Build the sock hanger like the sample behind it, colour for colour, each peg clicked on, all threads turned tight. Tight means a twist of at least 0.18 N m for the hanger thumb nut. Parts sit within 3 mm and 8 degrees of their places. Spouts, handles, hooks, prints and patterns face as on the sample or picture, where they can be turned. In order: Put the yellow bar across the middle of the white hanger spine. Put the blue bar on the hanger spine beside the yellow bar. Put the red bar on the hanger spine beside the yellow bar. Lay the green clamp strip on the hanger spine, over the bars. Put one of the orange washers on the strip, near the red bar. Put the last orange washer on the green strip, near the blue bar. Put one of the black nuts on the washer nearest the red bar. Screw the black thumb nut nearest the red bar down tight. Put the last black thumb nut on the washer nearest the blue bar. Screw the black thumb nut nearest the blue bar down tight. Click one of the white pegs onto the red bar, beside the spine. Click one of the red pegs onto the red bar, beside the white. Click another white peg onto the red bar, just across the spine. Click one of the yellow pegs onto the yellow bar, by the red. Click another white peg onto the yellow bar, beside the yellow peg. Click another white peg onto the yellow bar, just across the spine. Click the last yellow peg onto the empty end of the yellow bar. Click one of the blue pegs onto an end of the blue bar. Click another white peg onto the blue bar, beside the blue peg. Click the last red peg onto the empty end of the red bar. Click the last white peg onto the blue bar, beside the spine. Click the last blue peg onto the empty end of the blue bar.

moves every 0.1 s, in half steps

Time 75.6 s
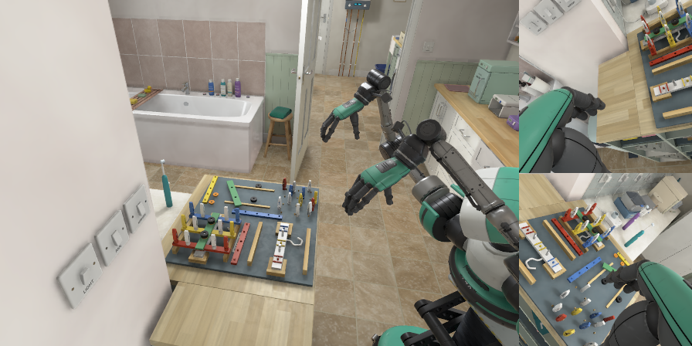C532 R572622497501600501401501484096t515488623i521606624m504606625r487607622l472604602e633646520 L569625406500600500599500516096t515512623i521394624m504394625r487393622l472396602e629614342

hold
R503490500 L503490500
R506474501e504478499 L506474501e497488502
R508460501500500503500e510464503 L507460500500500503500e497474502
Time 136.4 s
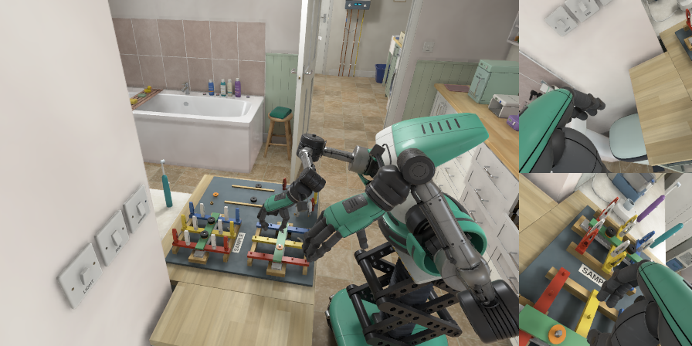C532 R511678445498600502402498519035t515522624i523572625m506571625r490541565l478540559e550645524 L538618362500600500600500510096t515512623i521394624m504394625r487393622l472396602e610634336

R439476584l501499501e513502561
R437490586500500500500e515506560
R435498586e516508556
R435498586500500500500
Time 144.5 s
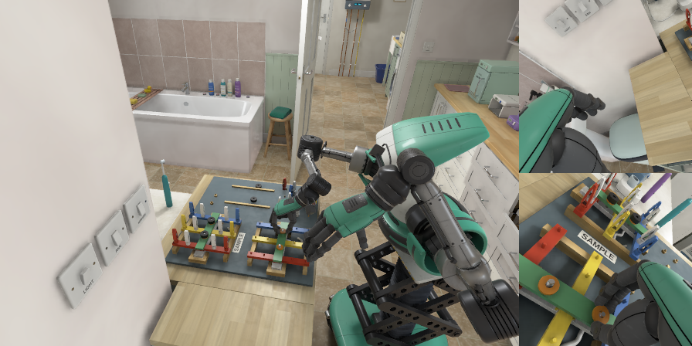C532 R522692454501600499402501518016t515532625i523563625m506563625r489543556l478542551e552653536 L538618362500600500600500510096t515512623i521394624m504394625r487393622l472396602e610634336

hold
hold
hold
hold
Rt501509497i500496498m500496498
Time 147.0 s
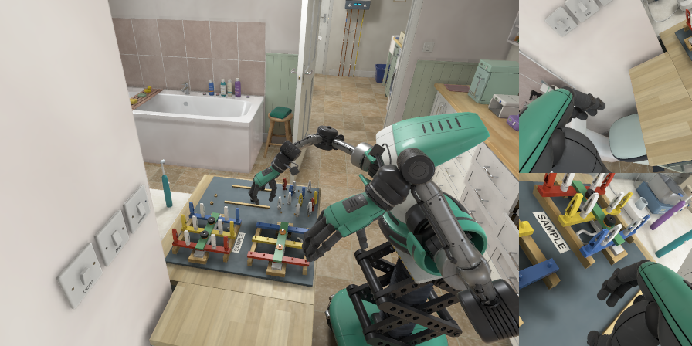C532 R505688492501600499403501475038t515520624i523574625m506573625r490540566l478539559e575657568 L538618362500600500600500510096t515512623i521394624m504394625r487393622l472396602e610634336

R458504595500470500500
R460514588500472500500
R468530576502474501500
R477538555502480501500
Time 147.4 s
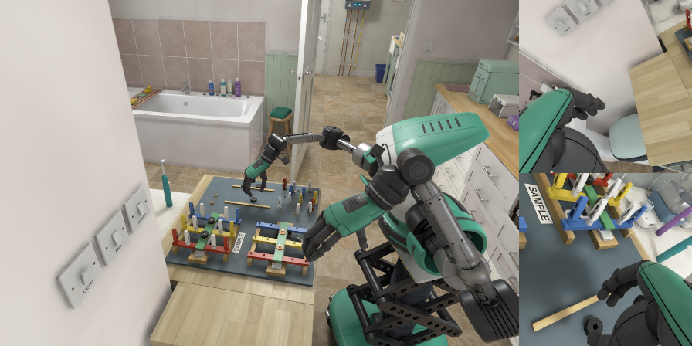C532 R496692512501600500411501454038t515520624i523574625m506573625r490540566l478539559e582659574 L538618362500600500600500510096t515512623i521394624m504394625r487393622l472396602e610634336

R487538530
R495530512500496500500
hold
R500502500
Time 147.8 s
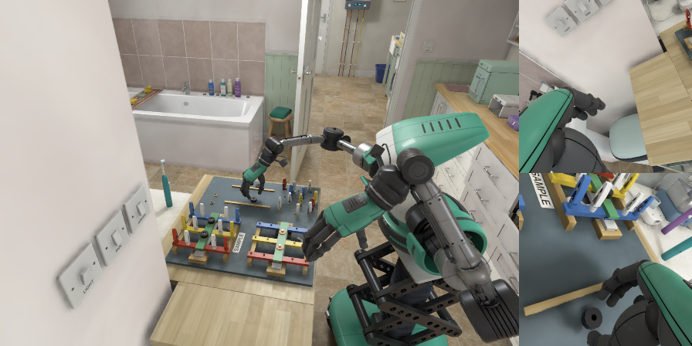C532 R495697515501600500413501451038t515520624i523574625m506573625r490540566l478539559e584661575 L538618362500600500600500510096t515512623i521394624m504394625r487393622l472396602e610634336

hold
hold
R500512500500500502500
R500524500t500502500i500498500m500498500
R500528500t500504500i500496500m500496500
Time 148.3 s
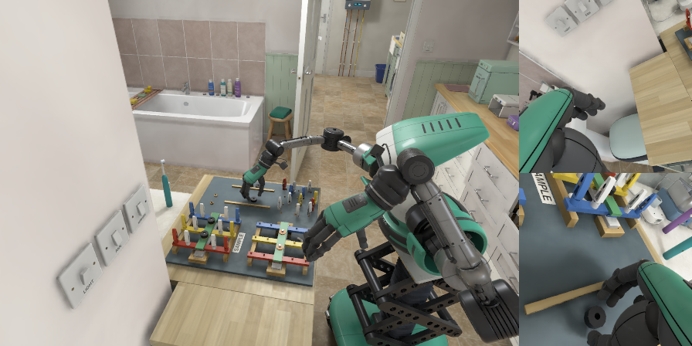C532 R495700515500600500413500451036t515521624i523573625m506572625r490540566l478539559e584662575 L538618362500600500600500510096t515512623i521394624m504394625r487393622l472396602e610634336

R500522500i500496500m500496500
R502514500t500504500i500496500m500496500
Rt500503500i500496500m500496500
Rt500503500i500496500m500496500
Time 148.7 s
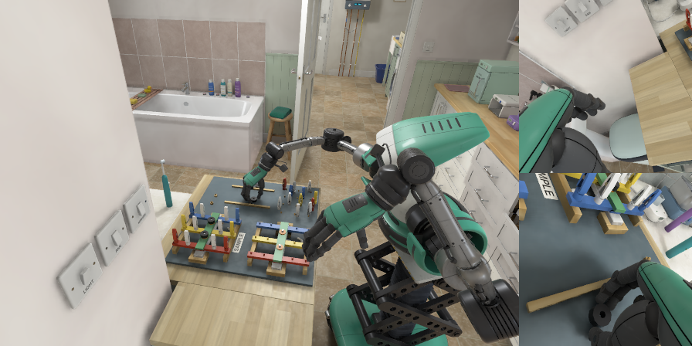C532 R495703514500600500413500451028t514524624i523568625m506567625r490540566l478539559e585662575 L538618362500600500600500510096t515512623i521394624m504394625r487393622l472396602e610634336

Rt501504500i500495500m500496500
Rt501504500i500495500m500496500
Rt501505500i500495500m500496500
Rt501500500i500501500m500495500
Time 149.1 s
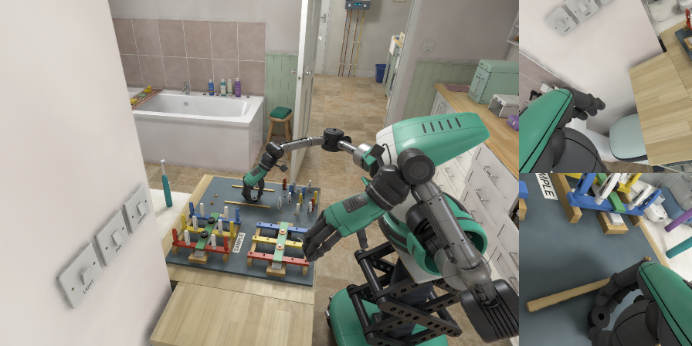C532 R495703514500600500413500451023t514525625i524563626m506563625r490540566l478539559e585662575 L538618362500600500600500510096t515512623i521394624m504394625r487393622l472396602e610634336

Rt501506499i500498499m500499499
Rt502514497i499494498m500496498r500500498l501500498
R500502500t502522494i499490497m500493496r500500497
R500498500l501500497
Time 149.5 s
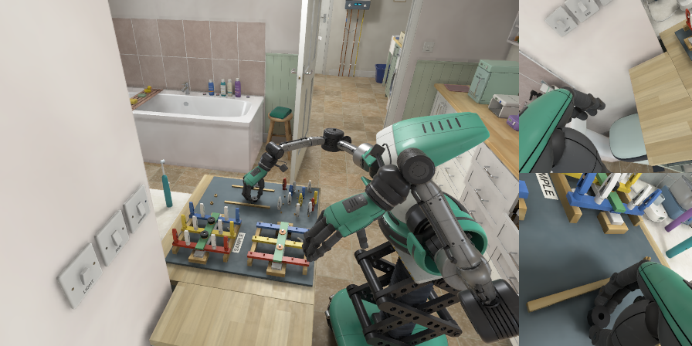C532 R495703514501600500413501451021t515527624i524563625m506562625r490540564l479539558e585662575 L538618362500600500600500510096t515512623i521394624m504394625r487393622l472396602e610634336

R501482498t502521493i498490497m499491496r500500497
R502464491500494502500m499491497r500500497l501500498e498486499
R509454471500478502500t502520494i498489497l500500498
R516456449500460500500r500500497l500500498
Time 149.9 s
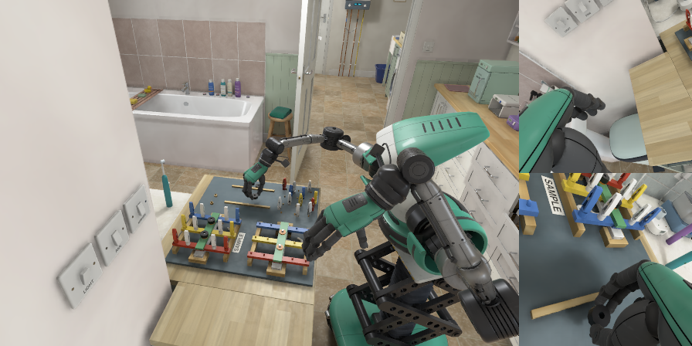C532 R496695510500600500419500442020t515528624i524563626m506562625r490540561l479539555e583660574 L538618362500600500600500510096t515512623i521394624m504394625r487393622l472396602e610633336

R520470433500450500500
R519480429500446500500r500501497l500501498
R521488429500444500500
R521490429500444500500
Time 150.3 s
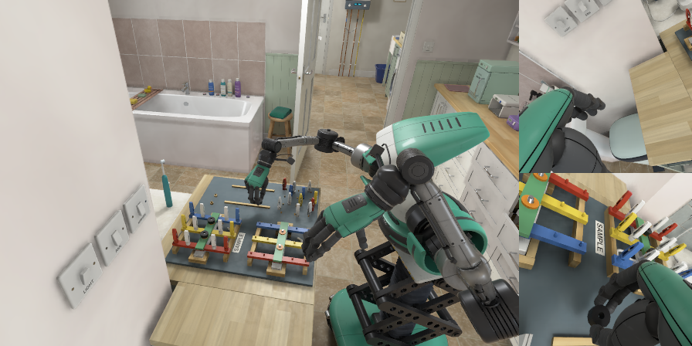C532 R501691495500600500448500414020t515528624i524563626m506562625r490541558l478540553e576661569 L538618362500600500600500510096t515512623i521394624m504394625r487393622l472396602e610633336

R521490427500444500500r500501498l500501498e455498462
R521490427500444498500e454496458
R523490426500446498500
R523490426500446500500t501519494r500502499l500501500
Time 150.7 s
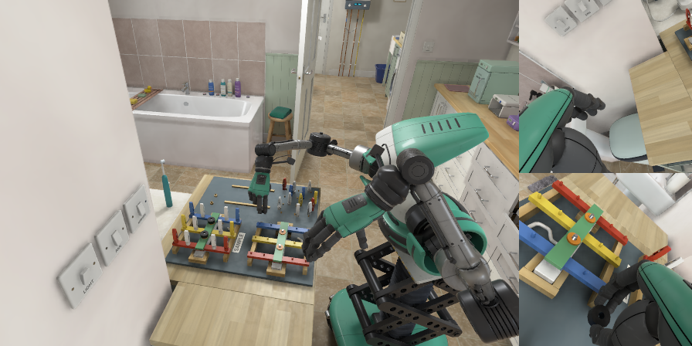C532 R505689479500600500487500401020t515528624i524563626m506562625r490542556l478541551e566661560 L538618362500600500600500510096t515512623i521394624m504394625r487393622l472396602e610634336

R521490429500444500500
R521492429500444500500
R521490427498446500500
R521490427500446500500e460490423
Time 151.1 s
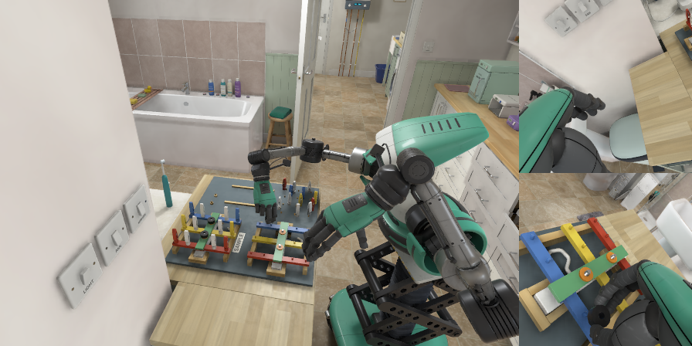C532 R509688466500600500523500403020t515528624i524563626m506562625r490543556l478542551e556661546 L538618362500600500600500510096t515512623i521394624m504394625r487393622l472396602e610634336

R523490426500444500500e464486416
R523490426500444500500
R523490428500444500500
R521492429500446500500
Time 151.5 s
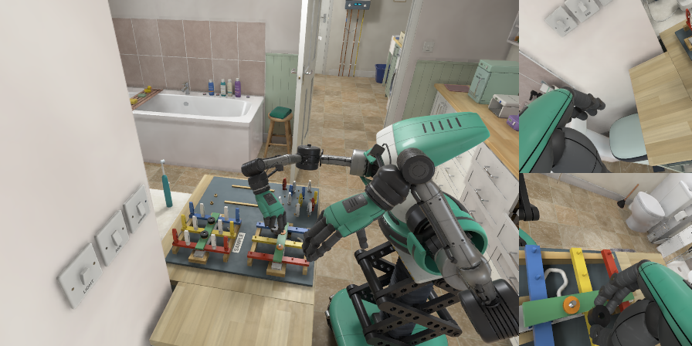C532 R514686450500600500561500421020t515528624i524563626m506562625r490543556l478542551e549659527 L538618362500600500600500510096t515512623i521394624m504394625r487393622l472396602e610633336

R520494431500448500500
R517496438500454500500
R513504455500466502500
R510512473500480502500
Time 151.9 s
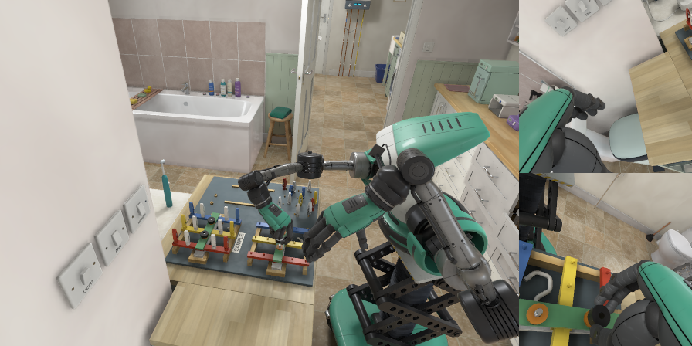C532 R518686437500600500585500447020t515528624i524563626m506562625r490543556l478542551e548657507 L538618362500600500600500510096t515512623i521394624m504394625r487393622l472396602e610633336

R503512489500490500500
hold
hold
hold
R502500500
